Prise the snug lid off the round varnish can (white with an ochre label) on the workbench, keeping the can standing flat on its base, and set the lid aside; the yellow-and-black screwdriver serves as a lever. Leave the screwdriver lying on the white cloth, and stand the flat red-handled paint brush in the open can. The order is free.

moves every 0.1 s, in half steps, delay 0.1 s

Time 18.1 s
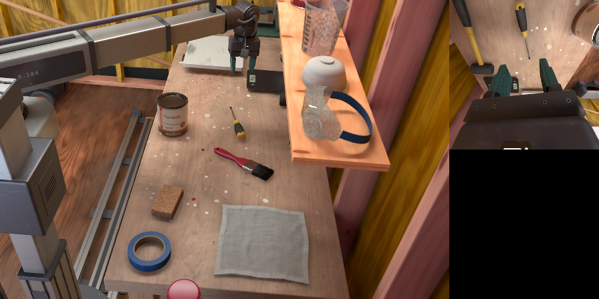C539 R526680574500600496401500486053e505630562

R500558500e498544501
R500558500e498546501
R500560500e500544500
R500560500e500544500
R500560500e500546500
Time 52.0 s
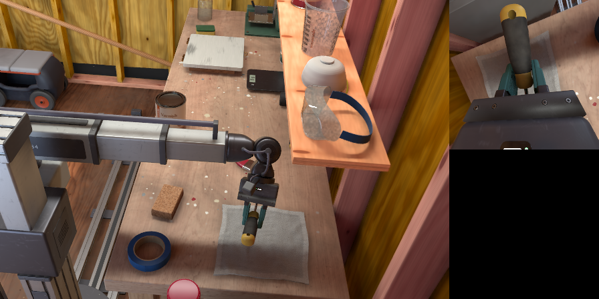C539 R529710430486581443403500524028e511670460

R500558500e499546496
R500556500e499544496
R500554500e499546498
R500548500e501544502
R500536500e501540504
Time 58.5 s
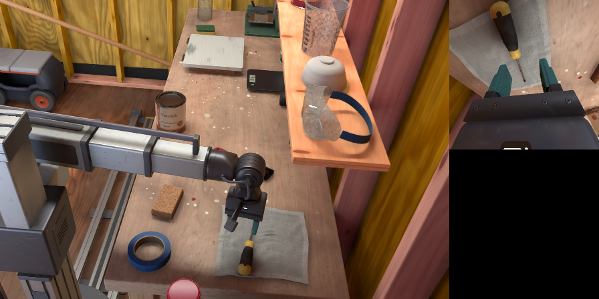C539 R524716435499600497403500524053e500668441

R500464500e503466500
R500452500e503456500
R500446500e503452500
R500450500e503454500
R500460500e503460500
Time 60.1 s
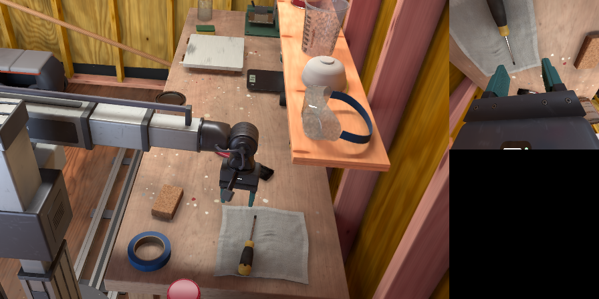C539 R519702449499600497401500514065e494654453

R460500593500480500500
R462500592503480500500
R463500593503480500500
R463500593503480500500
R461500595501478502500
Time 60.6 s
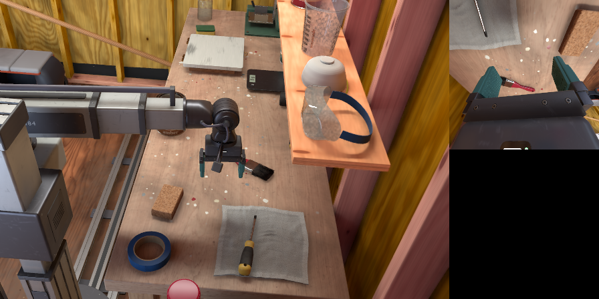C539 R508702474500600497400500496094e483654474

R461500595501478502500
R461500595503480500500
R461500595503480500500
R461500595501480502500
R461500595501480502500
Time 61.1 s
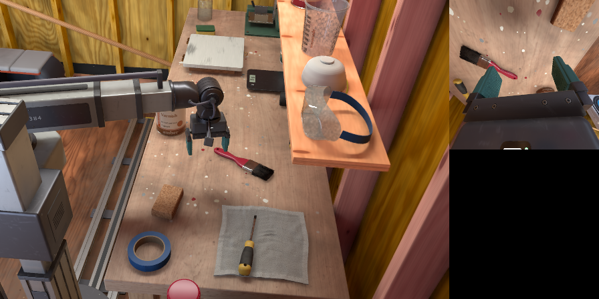C539 R498702499500600498403499477094e474654494

R463500596503480500500
R463500593502480499500
R463500593502480499500
R461500595501480502500
R461500595501480502500
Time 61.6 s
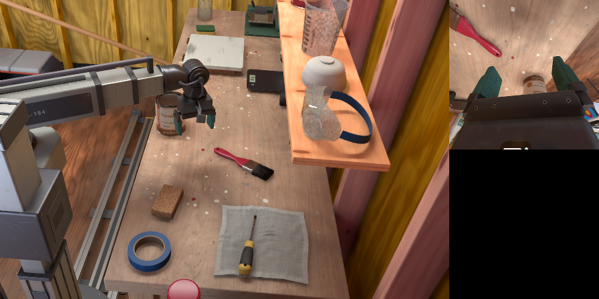C539 R488702524501600498409500459094e465654514

R463500596503480500500
R463500596503480500500
R461500595501480502500
R465500589501480502500
R469500581503482500500
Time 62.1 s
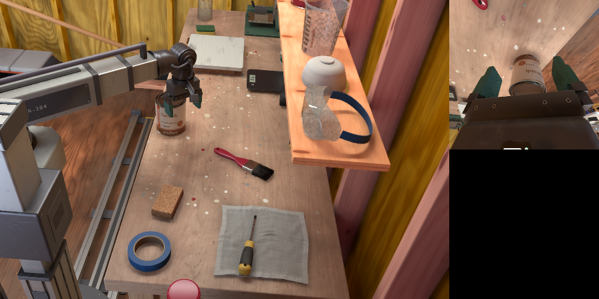C539 R477702549500600499418499443094e457654534

R476500564503486500500
R481500545501492502500
R491500524500496500500
hold
hold
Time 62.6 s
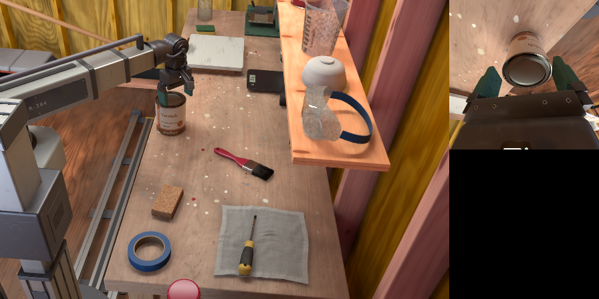C539 R471702563500600499424499435094e453654547

hold
hold
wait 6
R500508500e502508499
R500520500e502520499
R500528500e502528499
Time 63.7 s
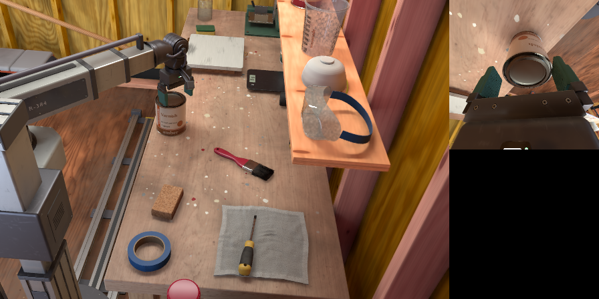C539 R471703563500600499424500435094e453654547

R500524500e502524499
hold
hold
hold
hold
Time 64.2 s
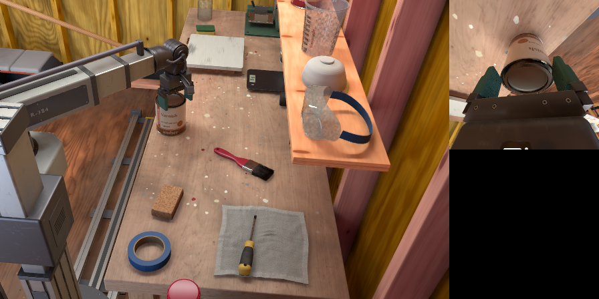C539 R471707563500600499424500435094e453658546

hold
R497500502
R494500505
R492500509
R493500508
R495500506
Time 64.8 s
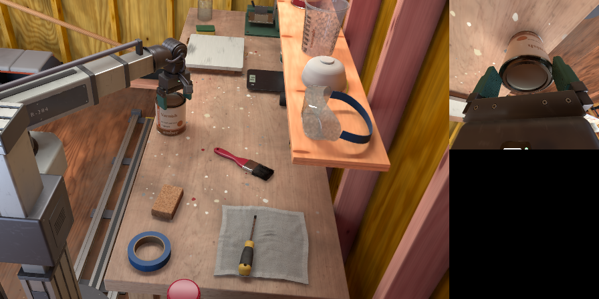C539 R470707565500600499424500434094e452658547

hold
hold
hold
R498500501501500502493
hold
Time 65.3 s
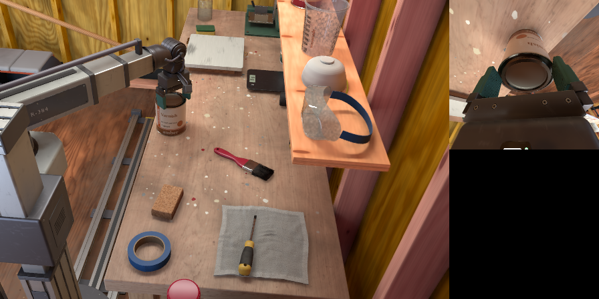C539 R469707565500600499424500434094e451658548

R500500500500500500500
hold
R500500500500500500490
hold
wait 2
R500496500
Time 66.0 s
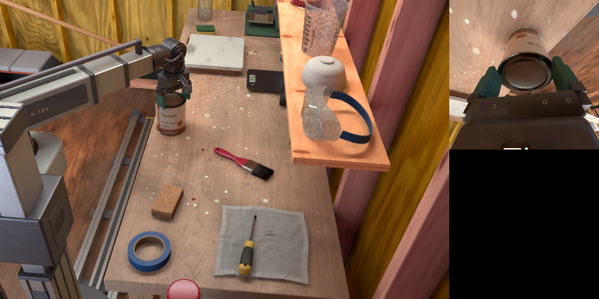C539 R469707565500600500425499434092e452658548

R500484500e500484500
R500470500e500470500
R500466500e500466500
R500474500e500474500
hold
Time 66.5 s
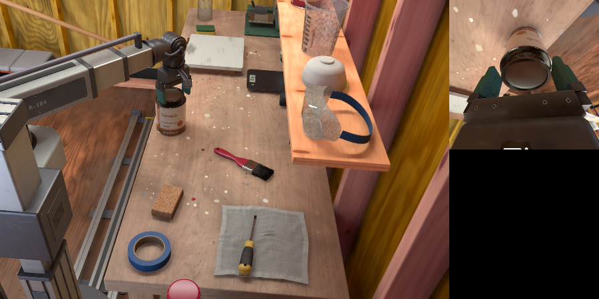C539 R469701565500600500424499434092e452653548

hold
hold
hold
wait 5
R505500476
R513500450
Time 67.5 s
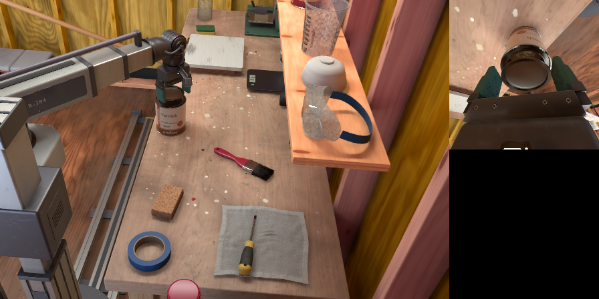C539 R469701565500600500424499434092e452652548

R518498421
R521500406
R521500396
R523500397499500498500
R521500401
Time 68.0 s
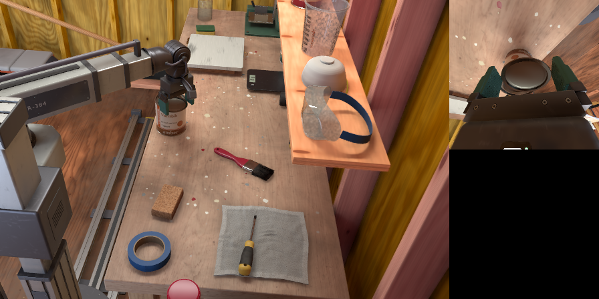C539 R474701545499600500425500434092e454652530

R521500411
R517500430
R511500452
R505500474
hold
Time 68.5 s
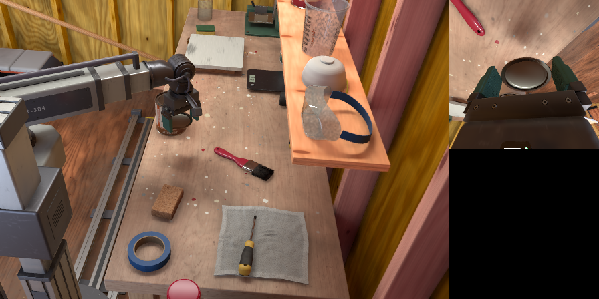C539 R478701524500600500425500434092e456652513

hold
hold
R500502500
R500512500e500512500
R500526500e500526500
R500540500e500538500
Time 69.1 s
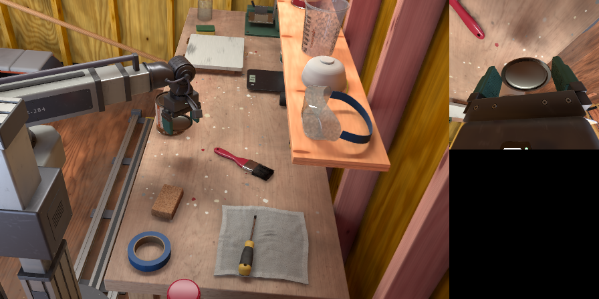C539 R479702523500600500425500434092e456653512

R500550500e500544500
R500560500e500546500
R500560500e500546500
R500558500e500544500
R500558500e500546500
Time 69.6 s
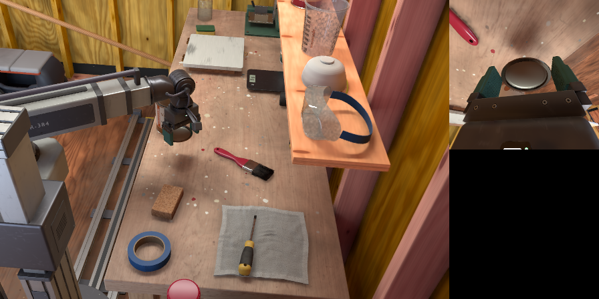C539 R479713523500600500425500434092e456664512

R500558500e500544500
R500558500e500546500
R500558500e500546500
R500558500e500546500
R500558500e500544500
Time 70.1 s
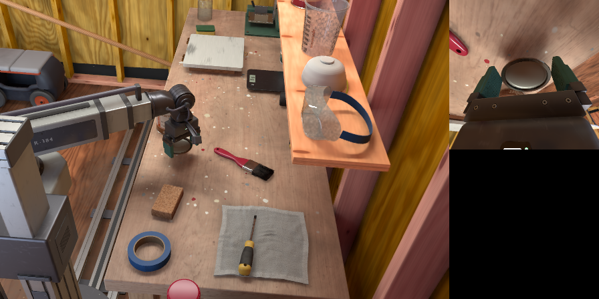C539 R479726523500600500425500434092e456677512

R500554500e500544500
R500544500e500544500
R500528500e500528500
hold
hold
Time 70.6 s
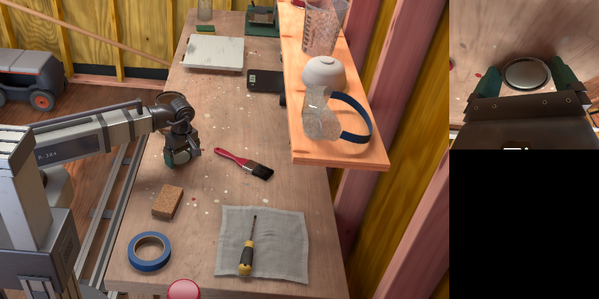C539 R479737523500600500425500434092e456688512

hold
hold
R500500500500500500510
hold
hold
hold
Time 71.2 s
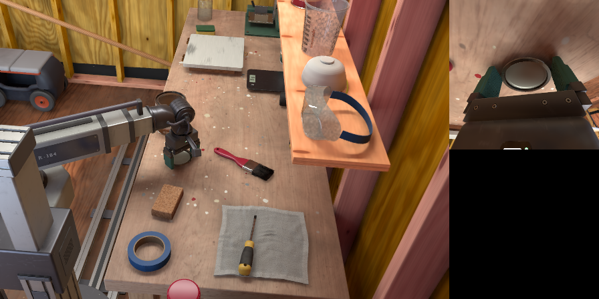C539 R479737523500600500425500434094e456688512

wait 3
R505500496
R507500492
R510500490
R509500488
hold
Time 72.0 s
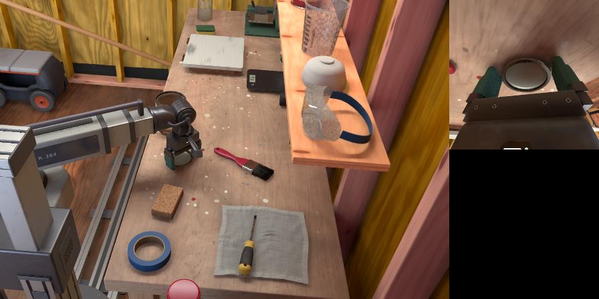C539 R480737522500600500425500434094e457688511

hold
hold
R500496500
R502482499e500482500
R500466500e500466500
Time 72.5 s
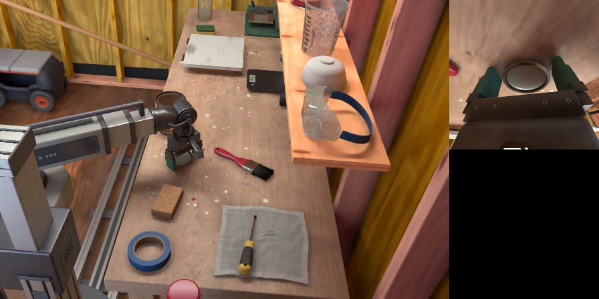C539 R480736521500600500425500434094e458688510

R500456500e500458500
R500458500e500458500
R500470500e500470500
hold
hold
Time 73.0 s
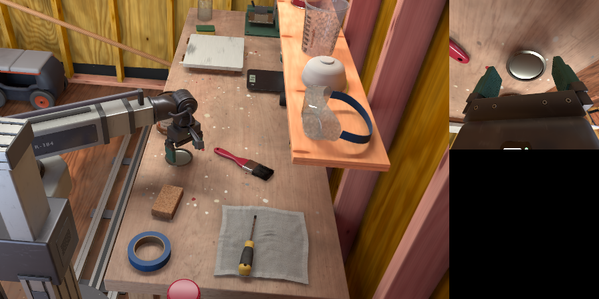C539 R480727521500600500425500434094e458678510

hold
hold
R517500502495496494460
R535498506490492487460
R553496510483490480460
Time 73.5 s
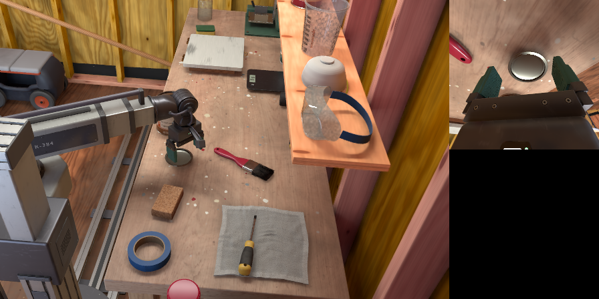C539 R483727521503600497426501433094e458678511

R565494513479488476500
R569490515478486474500
R570486517478486474465
R573482520477486473500
R573478520477486473500
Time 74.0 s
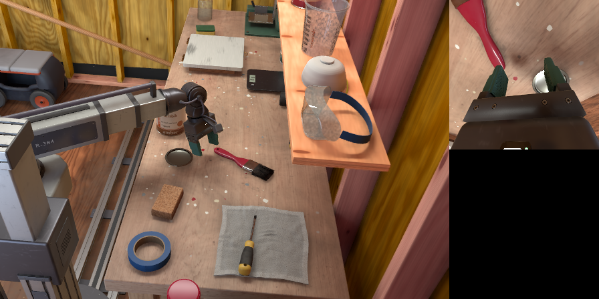C539 R500725525525595481434502425063e465678521

R569476521478488474500
R560476520480490477500
R546480518484490482500
R532484513489492486500
R518490507494496492500
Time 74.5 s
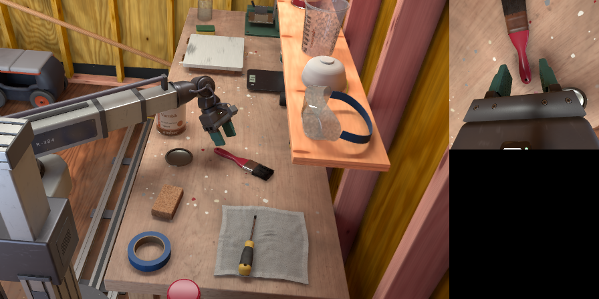C539 R515719530545584468443500418052e472678531

hold
hold
hold
R500504500
R500518500e500518500
R500534500e500534500
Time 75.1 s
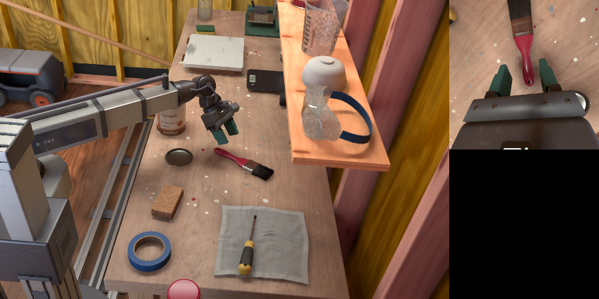C539 R517719530547582468443500417052e473679533

R500544500e500542500
R500540500e500540500
R500524500e500524500
hold
hold
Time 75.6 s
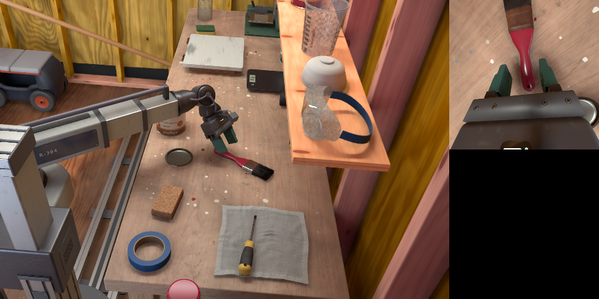C539 R517727530547582468443500418052e473687533

hold
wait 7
R500510500e500510500
R500524500e500524500
R500538500e500538500
R500538500e500538500
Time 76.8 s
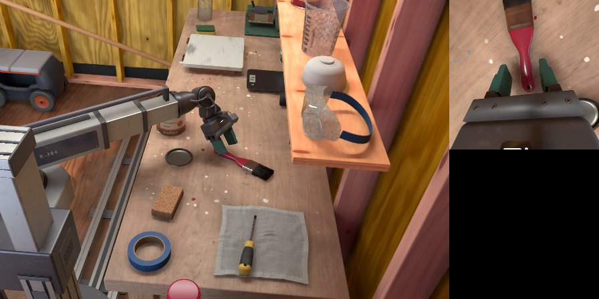C539 R517729530547582468443500418052e473689533

R500526500e500526500
hold
hold
hold
hold
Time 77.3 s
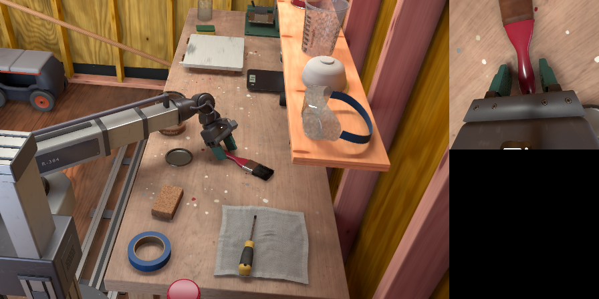C539 R517735530547582468443500418052e473695533

R500500500500500500495
hold
hold
R500500500500500500495
R500500500500500500495
R500500500500500500495
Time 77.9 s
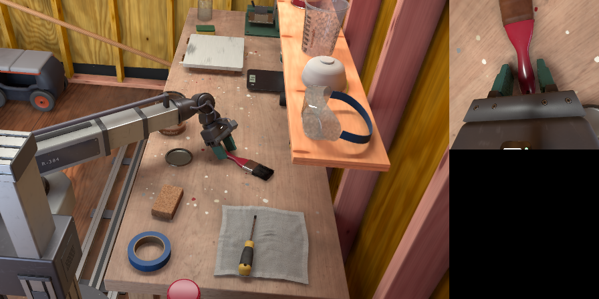C539 R517735530547582468443500418045e473695533

R500500500500500500495
R500500500500500500495
R500500500500500500495
R500500500500500500495
R500500500500500500495
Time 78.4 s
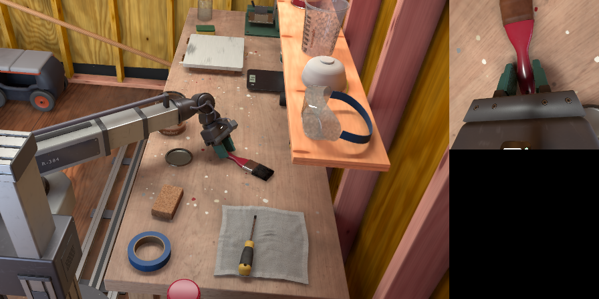C539 R517735530547582468443500418032e473695533

hold
R500500500500500500495
hold
R500500500500500500504
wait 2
R500498500
R500494500
R500484500e500486500
R500474500e498476501
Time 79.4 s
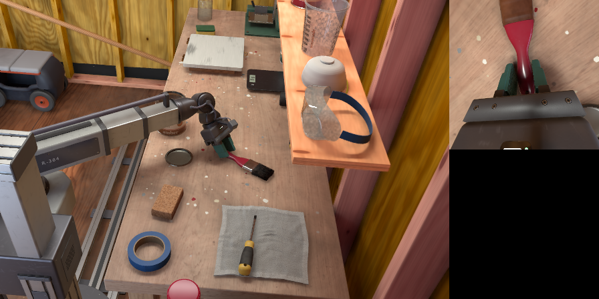C539 R517734530547582468443500418030e473694533

R500466500e498468501
R500458500e498460501
R500452500e497456500
R500444500e496454501
R500438500e492454503
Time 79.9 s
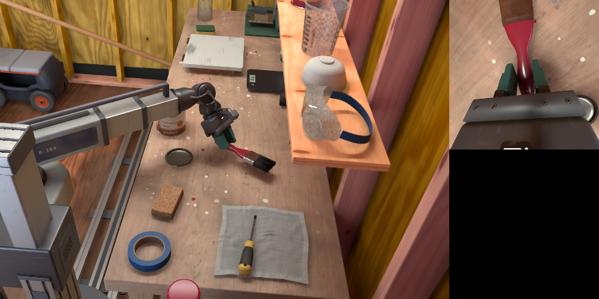C539 R517724530547582468443500418030e473685533

R500440500500500500500e494456502
R500446500e497456500
R500444500e497454500
R499444498e497454500
R500444500e497454500
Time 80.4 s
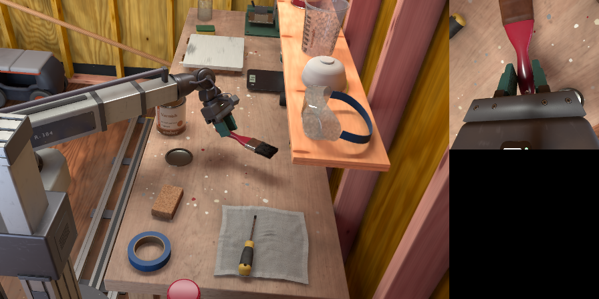C539 R517711530549581467443500418030e472673533

R500446500e500456500
R500446500e498454501
R500444500e497454500
R500444500e498456501
R500444500e498454501
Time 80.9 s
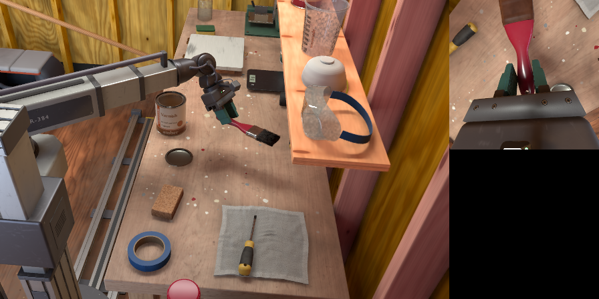C539 R517698530549581467443500418030e472660533

R500446500e497456500
R500446500e500456500
R500446500e499456498
R500444500e497454500
R500446500e497456500
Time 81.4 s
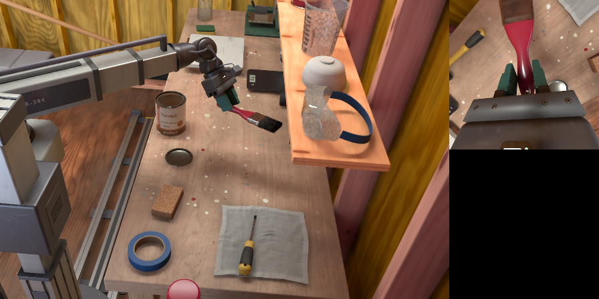C539 R517686531548581467443500418030e472648533

R500446500e497456500
R500446500e497454500
R499444498e497456500
R499444498e497454500
R500444500e498454501
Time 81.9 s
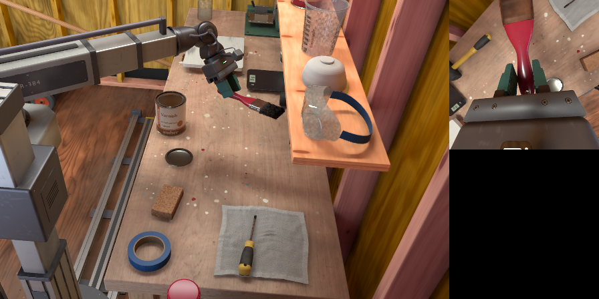C539 R517673530549581467443500418030e472635533

R500446500e500454500
R500450500e502454499
R500458500e503454498
R500468500e503466498
R500480500e500480500
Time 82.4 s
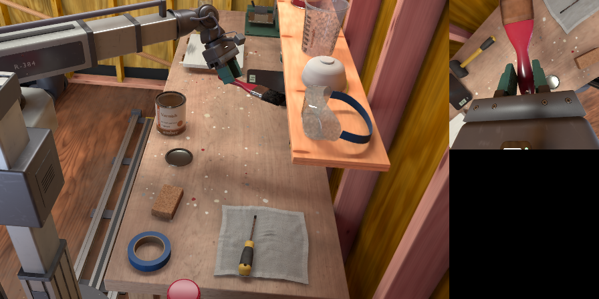C539 R517662530547582467443500418030e472623533

R500490500e500492500
hold
hold
R497502502500500500500
R486508511505502506500
R472516519511502512500
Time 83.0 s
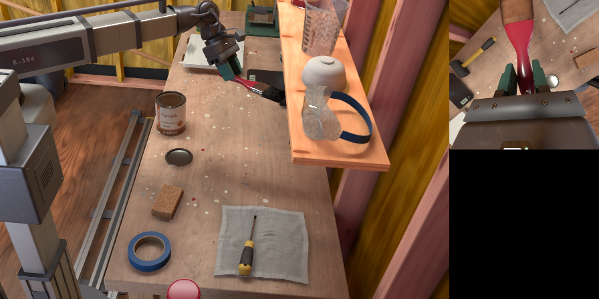C539 R517660531547582468443500418030e473620533

R457522530517502520500
R445526540521504527500
R438524544522504529500
R436522548523504527500
R435518550525504529500
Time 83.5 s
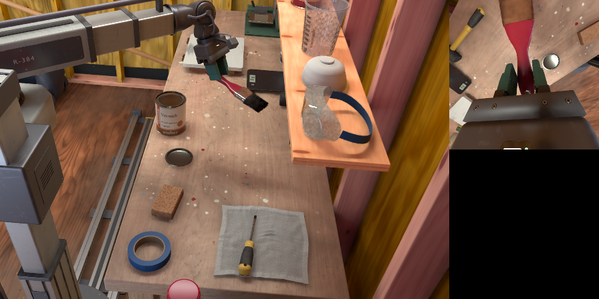C539 R505666539530593480441502419030e470620535

R435514550525504529500
R435510550523506530500
R435504550523506530500
R436500551525504529500
R434496552525504529500
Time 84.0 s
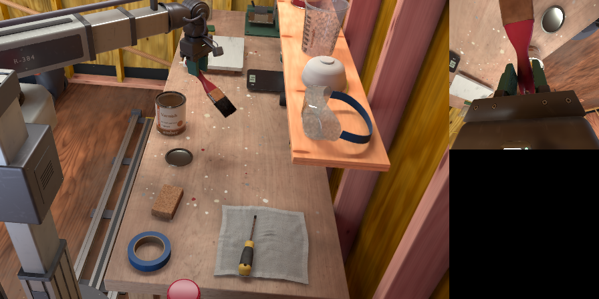C539 R488669552503600500437502423030e466620537

R434492552525504529500
R436488551525504529500
R439484552525504529500
R440480550523504530500
R443476548522504529500
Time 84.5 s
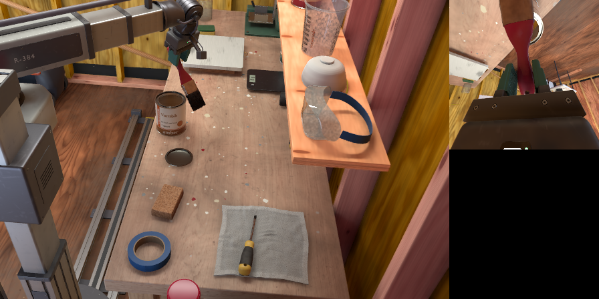C539 R471666566478595522433502426030e462620539

R450476543521504524500
R461480532517504520500
R474484522511502514500
R487490512506500508500
hold
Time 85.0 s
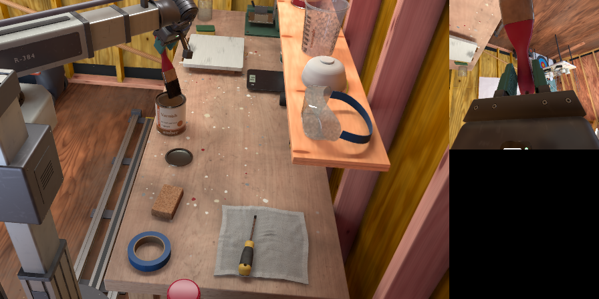C539 R460661575461584538431500428030e459620541

hold
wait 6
R500502500
R500512500e502512499
R500524500e502526499
R500538500e500536500
